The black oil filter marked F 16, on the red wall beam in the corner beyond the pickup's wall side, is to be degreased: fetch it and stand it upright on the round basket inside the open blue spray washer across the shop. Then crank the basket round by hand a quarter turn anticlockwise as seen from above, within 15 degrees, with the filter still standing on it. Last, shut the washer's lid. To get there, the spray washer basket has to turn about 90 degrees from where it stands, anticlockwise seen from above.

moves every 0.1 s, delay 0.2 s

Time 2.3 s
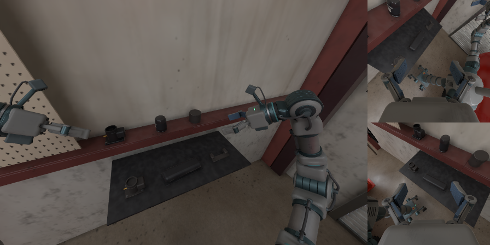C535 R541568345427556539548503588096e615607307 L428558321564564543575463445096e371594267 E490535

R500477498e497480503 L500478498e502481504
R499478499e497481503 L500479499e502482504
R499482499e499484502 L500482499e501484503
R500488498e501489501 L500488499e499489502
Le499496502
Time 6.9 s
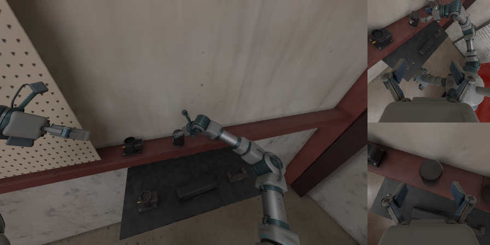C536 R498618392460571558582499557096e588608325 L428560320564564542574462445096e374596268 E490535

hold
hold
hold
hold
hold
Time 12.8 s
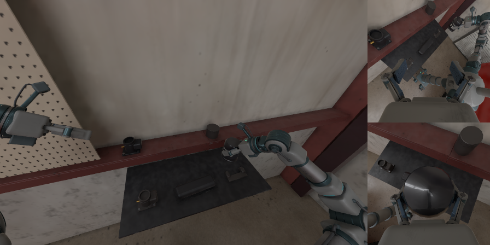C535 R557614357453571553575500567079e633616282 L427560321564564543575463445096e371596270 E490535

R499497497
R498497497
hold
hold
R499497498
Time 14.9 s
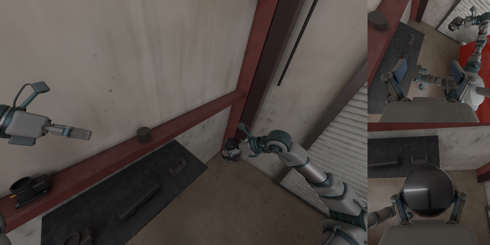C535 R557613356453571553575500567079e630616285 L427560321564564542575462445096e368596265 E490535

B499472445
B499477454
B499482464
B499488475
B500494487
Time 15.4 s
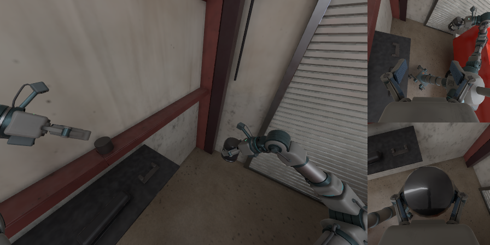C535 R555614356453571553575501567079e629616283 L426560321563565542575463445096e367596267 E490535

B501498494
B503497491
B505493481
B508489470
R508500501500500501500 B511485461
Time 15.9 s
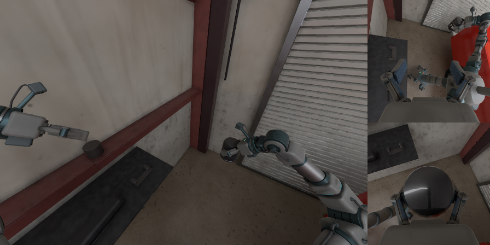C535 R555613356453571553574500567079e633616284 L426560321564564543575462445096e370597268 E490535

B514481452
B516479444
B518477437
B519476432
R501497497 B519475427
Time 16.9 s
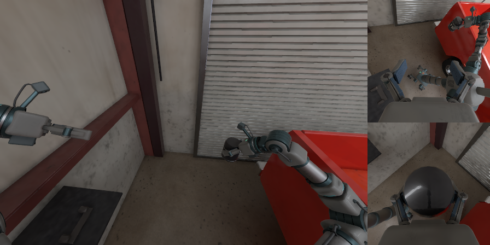C535 R557613356453571553575500567079e632616284 L428560321564564543575462445096e370596264 E490535

B519474429
B518476434
B516478440
B514482448
B512485456
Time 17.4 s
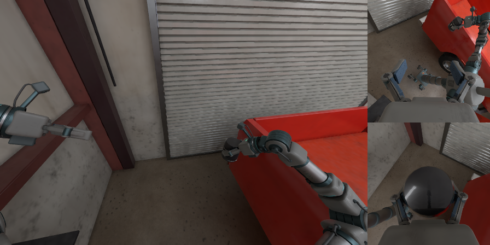C535 R557613356453571553575500567079e631616283 L427560321564565542575462445096e369596265 E490535

B510488465
B507491475
B504495486
hold
hold
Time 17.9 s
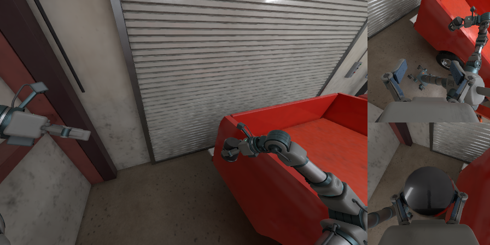C535 R556613356453571553574500567079e631616282 L426560321563565542575463445096e369597267 E490535

hold
hold
hold
hold
hold
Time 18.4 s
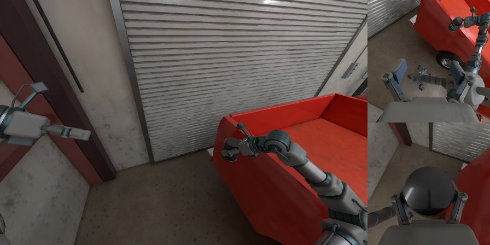C535 R556613356453571553574500567079e634616283 L427560321564564543575462445096e371597270 E490535

hold
hold
hold
L499499498
L500502502
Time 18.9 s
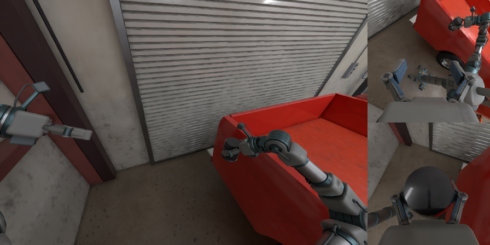C535 R557613357453571553575500567079e633616282 L427560321564564543575463445096e371596270 E490535

L502509510500501499500
L505517520
L507526530501502498500
L509536537502503498500
L511546541502503498500
L514556543502503497500
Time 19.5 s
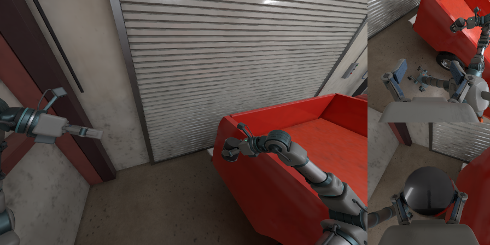C535 R557613357453571553575500567079e633616282 L430568330565563541573461443096e372602273 E490535

L516565543503503497500
L518572540504503497500
L519578534505503498500
L520581527505503498500
L521581519506503498500
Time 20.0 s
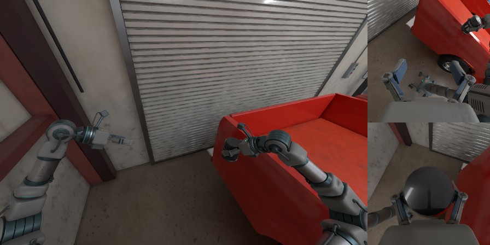C535 R557613356453571553575500567079e634616282 L439601354571558540567461437096e373622279 E490535

L521578512506503498500
L521574504505503498500
L520566498505502498500
L517556494505501498500
L514544492504501499500
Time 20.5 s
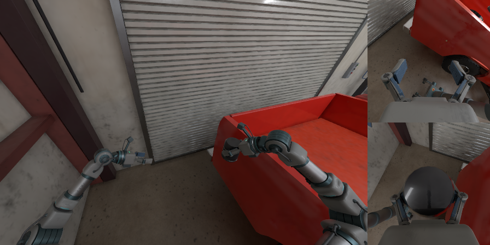C535 R557613356453571553575500567079e634616281 L451646364576552540561465429096e375647276 E490535

L510533493503501499500
L507521494502501499500
L503510496
L500502497
hold
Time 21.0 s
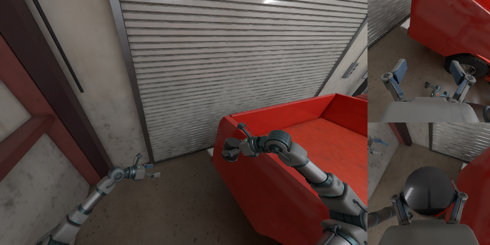C535 R557613356453571553575500567079e633616282 L458669362578547542559469426096e377660270 E490535

hold
hold
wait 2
L498497497
hold
hold
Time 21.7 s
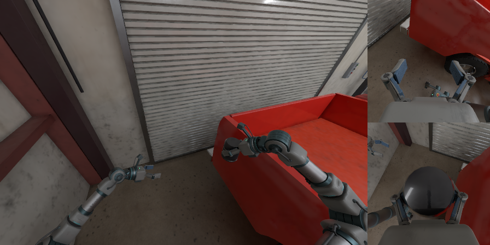C535 R557613356453571553575500567079e633616282 L459670361578547541559468426096e377661270 E490535

hold
L500499498
L501501498501500500500
L504506496501501500500e506510500
L507511494502502500500e509517498
L510515493503502499500e511520496
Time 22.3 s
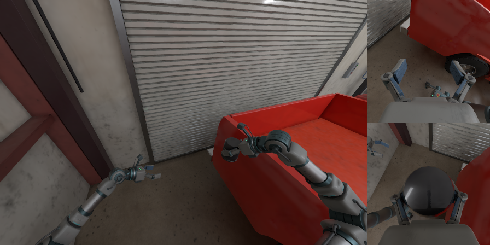C535 R557613356453571553575500567079e633616282 L459670361578547542559469425096e377661270 E490535

L512518492504501499500e513523494
L514522490504501499500e516528491
L514527488504501499500e519531487
L515529486505501499500e521534482
L515531484505500499500e524535478
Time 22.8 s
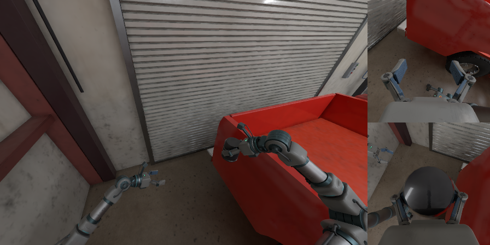C535 R557613356453571553575500567079e633616282 L465680357579544542556472422096e383672266 E490535

L513533482505498499500e526536472
L511535480505496499500e529536466
L508537478504495500500e531534461
L504538475504494501500e533530457
L500540473503493502500e535526452
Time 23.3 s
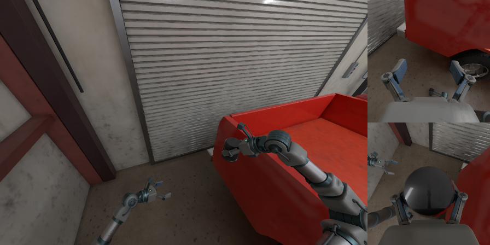C535 R557613356453571553574500567079e633616282 L473700348579538548558479421096e396692252 E490535

L497541471502492503500e536521450
L493542468500491504500e536516448
L489543465499490506500e536510447
L486543461498490508500e536504447
L484542458496491509500e535498449
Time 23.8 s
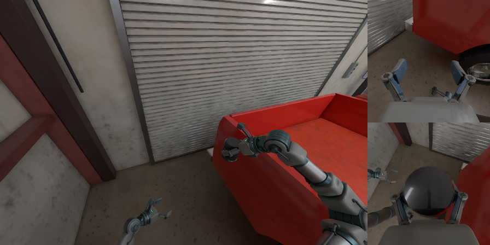C535 R556613357453571553574500567079e633616282 L472723332569541560570485430096e414705224 E490535

L482540456495491509500e533494452
L482536455494492509500e530490456
L482533455494494510500e528488461
L483529457494495509500e525486466
L485524460493495508500e522487472
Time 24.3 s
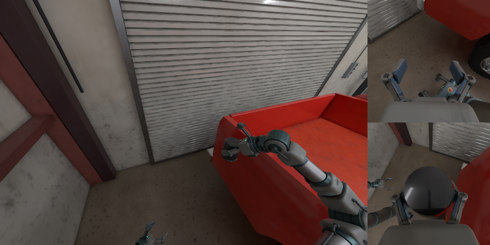C535 R556613357453571553575500567079e633616283 L463746309550556566582493443096e432703196 E490535

L487519465494496507500e519488477
L489514471495498506500e515490483
L492509478496499505500e511492488
L495505486498499503500e508495493
L498502494e505498497
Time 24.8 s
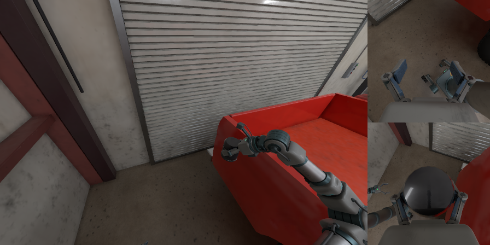C535 R556613357453571553575500567079e632616283 L456757289537569562586499449096e442696181 E490535

Le502500500
hold
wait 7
B502501498
B505504495
B509507493
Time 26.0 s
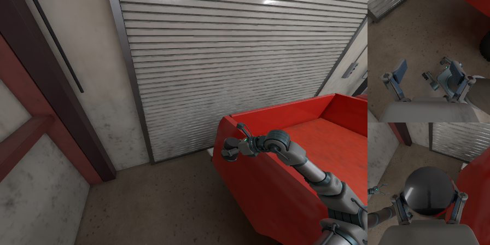C535 R556613357453571553575500567079e632616283 L455759287536571561587500450096e444694179 E490535

L498500500 B512510490
B515512487
B519514484
B522517482
B524519479
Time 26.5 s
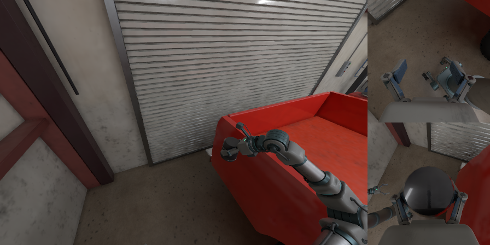C535 R555613357453571553574500567079e630616284 L454759287535571561587500450096e441694180 E490535

B527521477
B531523474
B534525472
B536527470
B539529467
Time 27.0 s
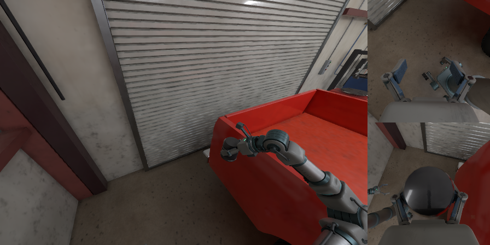C535 R555613357453571553575500567079e631616284 L454759287535571561587500450096e443694180 E490535

B542530465
B544532463
B546534461
B548536460
B550537458
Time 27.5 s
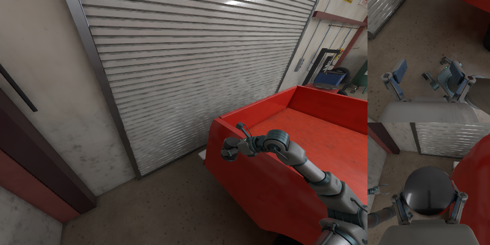C535 R556613357453571553575500567079e632616284 L454759287535571561587500450096e443694179 E490535

B552538457
B554539455
B555540454
B556541453
B558541452
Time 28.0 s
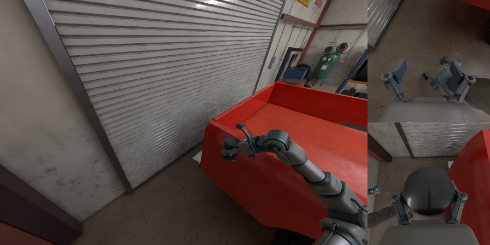C535 R556613357453571553575500567079e632616284 L455759288536570561587500450096e444694180 E490535

B559542451
B559543451
B559543451
B560543450
B561544450
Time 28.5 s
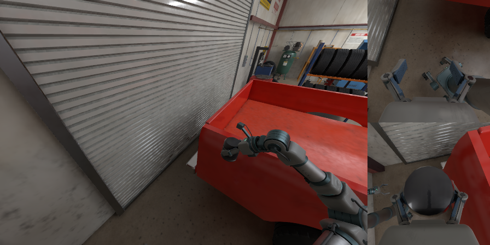C535 R556613357453571553575500567079e633616283 L455759287536571561586500450096e444694179 E490535

B561544450
B560543450
B560543450
B559542451
B558542452
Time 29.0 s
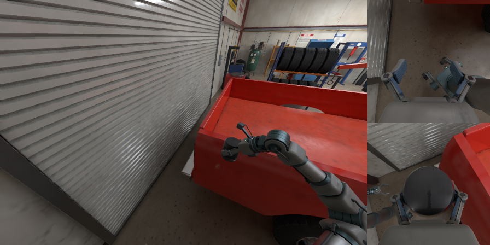C535 R557613357453571553575500567079e631616284 L455759287536571561586500450096e441694183 E490535

B557541452
B556541453
B555540455
B553539456
B552537457
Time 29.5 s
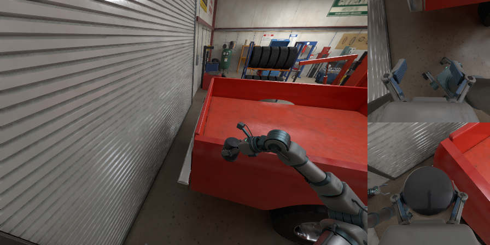C535 R557613357453571553575500567079e634616283 L456759287536571561586500450096e445694179 E490535

B550536458
B547535460
B545533462
B543531464
B541530466
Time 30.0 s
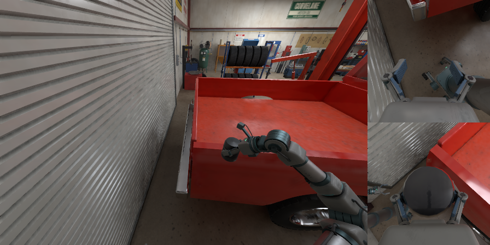C535 R557613357453571553575500567079e634616283 L456759287536571561586500450096e445694179 E490535

B538529468
B535527471
B532524473
B529522475
B527520477
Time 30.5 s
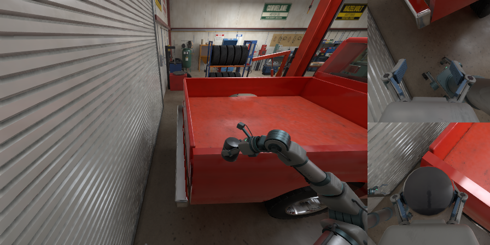C535 R557613357453571553575500567079e634616283 L456759287536571561586500450096e445694179 E490535

B524518480
B520516483
B517513485
B514511488
B511508491
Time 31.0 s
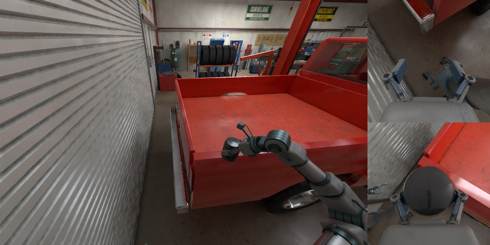C535 R557613357453571553575500567079e634616282 L456759287536571561586500450096e445694179 E490535

B507506494
B504503496
hold
hold
hold
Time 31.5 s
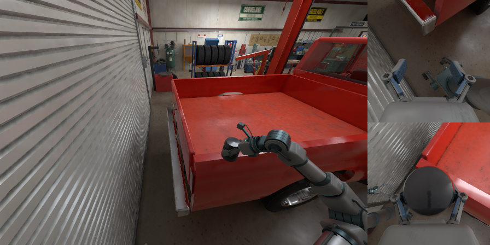C535 R557613357453571553575500567079e634616283 L456759287536571561586500450096e445694179 E490535

hold
hold
hold
hold
hold
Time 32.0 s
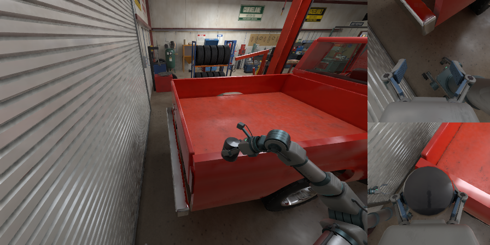C535 R556613357453571553575500567079e632616283 L455759287535571561587500450096e444694179 E490535

hold
hold
B501500500
B507502500
B517504500
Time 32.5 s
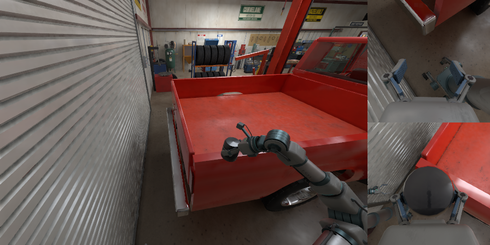C535 R556613357453571553575500567079e632616283 L455759287536571561586500450096e444694179 E490535

B527507499
B535509499
B543511499
B551513499
B556514499
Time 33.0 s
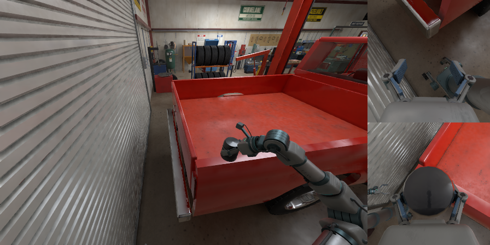C535 R555613357453570553574500567079e632616282 L454759288535570562587500450096e443694177 E490535

B560515498
B563516498
B565517499
B565516499
B564516498
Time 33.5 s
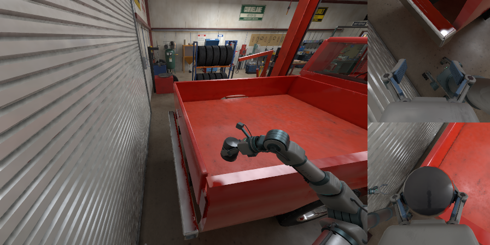C535 R556613357453571553575500567079e633616281 L454759287536571561587500450096e445694176 E490535

B560515498
B555514499
B550512499
B543511499
B535509499
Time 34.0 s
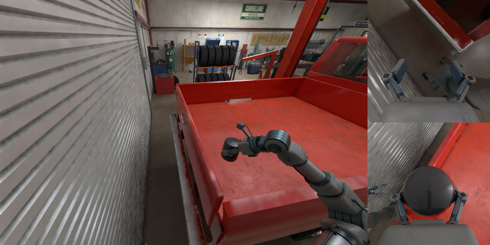C535 R556613357453571553575500567079e634616280 L455759287536571561586500450096e446694175 E490535

B526507500
B516504500
B507502500
B504500500
B509500500
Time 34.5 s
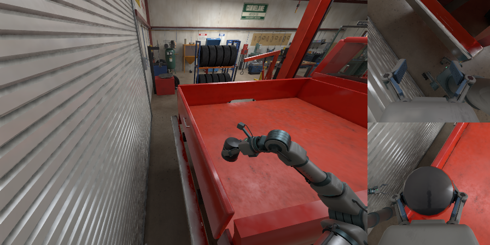C535 R557613356453571552575500567079e634616281 L456759286536571561586500450096e446694177 E490535

B518500500
B526500500
B533500500
B540501500
B546501500
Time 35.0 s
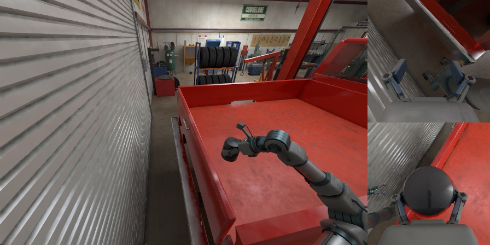C535 R556613358453570553575500567079e632616283 L455759288535570562587500450096e444694178 E490535

B552500499
B557500499
B562500500
B565500500
B567500500
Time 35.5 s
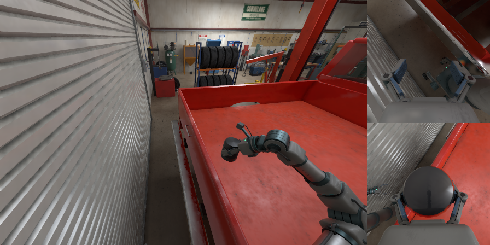C535 R556613357453571553575500567079e633616281 L455759288535570561587500450096e445694177 E490535

B569501500
B570501500
B570500500
B569500500
B566500500
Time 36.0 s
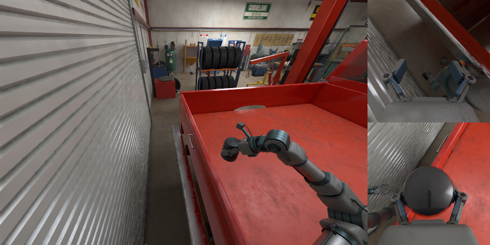C535 R556613357453571553575500567079e633616280 L455759287536571561587500450096e445694175 E490535

B564500500
B561500500
B556501500
B551501500
B546500499
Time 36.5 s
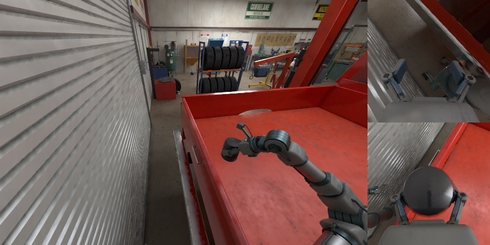C535 R556613357453571553575500567079e633616279 L455759287536571561586500450096e445694175 E490535

B540500499
B533500500
B525500500
B517500500
B510500500
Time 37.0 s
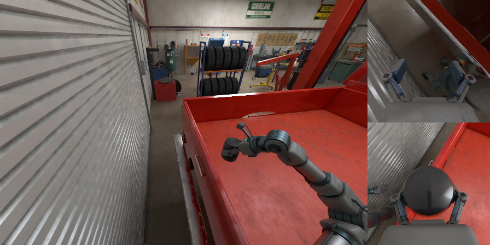C535 R556613356453571552574500567079e633616280 L455759286536571561586500450096e445694176 E490535

hold
hold
hold
hold
hold
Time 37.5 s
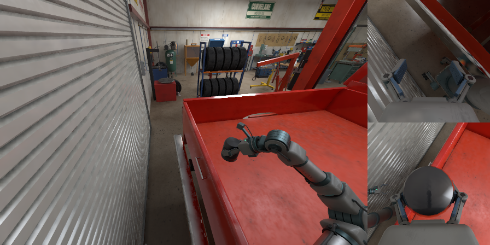C535 R556613357453571553575500567079e633616283 L455759287536571561586500450096e444694179 E490535

hold
B502500500
B507500500
B513500500
B518500500
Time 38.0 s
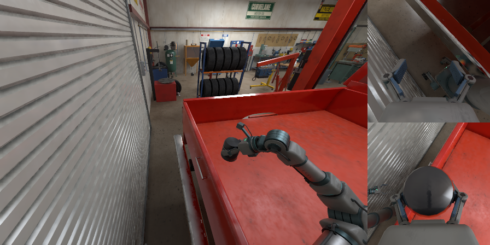C535 R556613357453571553575500567079e632616283 L455759288536570561586500450096e444694179 E490535

B523500500
B529500500
B535500500
B539500500
B543500500
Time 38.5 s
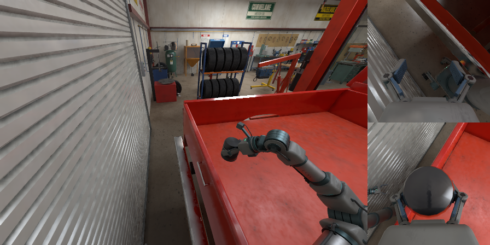C535 R556613357453571553575500567079e633616282 L455759288535570561587500450096e444694178 E490535

B548499500
B552499500
B556500500
B559500500
B562500500
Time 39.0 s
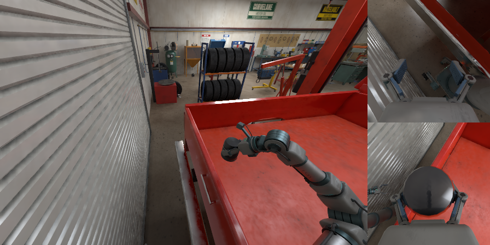C535 R556613357453571553575500567079e633616284 L455759288536570561587500450096e444694180 E490535

B565500500
B567500500
B569499500
B571499500
B572500500
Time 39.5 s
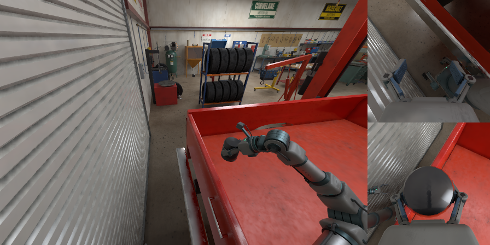C535 R556613357453571553575500567079e633616280 L455759287536571561587500450096e445694176 E490535

B573500500
B573500500
B573500500
B571500500
B570499500
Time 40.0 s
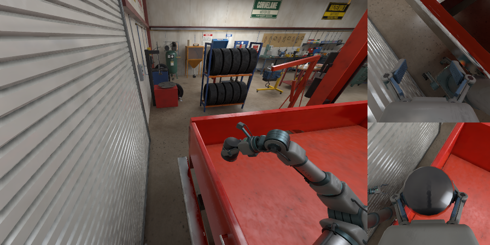C535 R556613357453571553575500567079e633616279 L455759287536571561586500450096e445694175 E490535

B569499500
B567500500
B565500500
B562500500
B559500500
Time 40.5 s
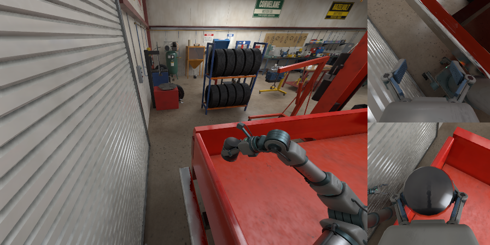C535 R556613357453571553575500567079e633616283 L455759287536571561586500450096e444694179 E490535

B555500501
B552500500
B548500500
B543499500
B538499500
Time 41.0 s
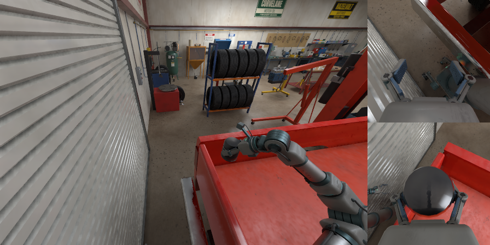C535 R556613357453571553575500567079e633616280 L455759287536571561586500450096e445694176 E490535

B533500500
B529500500
B523500500
B518500500
B512500500
